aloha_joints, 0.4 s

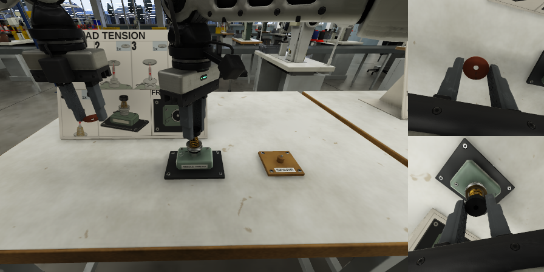R joints 123 -6 -102 67 -54 90 3, 415 93 100, 0 1 -100, -92 40 0, 27. L joints 145 57 -124 101 119 -99 49, 396 308 121, 0 0 -100, 21 -98 0, 34. Torso joints 236. Base. Head 11 33. Camera 127 17 279, 82 16 -55, 19 -98 0
[2.525, 1.000, -2.167, 1.759, 2.075, -1.730, 0.859, 0.31, 2.148, -0.101, -1.779, 1.175, -0.942, 1.564, 0.050, 0.24, 0.236, 0.000, 0.000, 0.000, 0.189, 0.584]

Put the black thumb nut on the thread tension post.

[2.525, 1.000, -2.167, 1.759, 2.075, -1.730, 0.859, 0.26, 2.226, -0.122, -1.898, 1.177, -0.815, 1.499, 0.843, 0.15, 0.236, 0.000, 0.000, 0.000, 0.189, 0.584]
